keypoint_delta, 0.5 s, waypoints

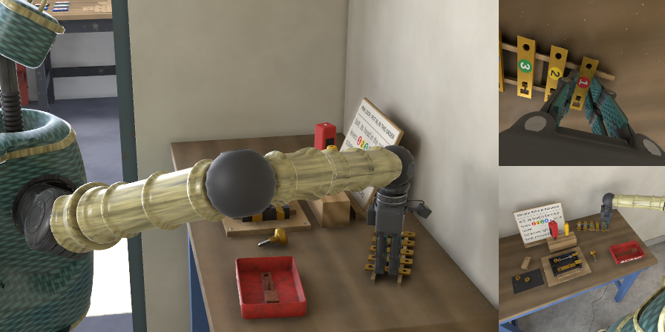R 301 824 1541, 0 100 1, -26 1 -97, 24. Base. Camera 852, 0 36 93, 100 0 0

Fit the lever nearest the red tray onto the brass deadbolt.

R475442528493500493508500504 B500500500
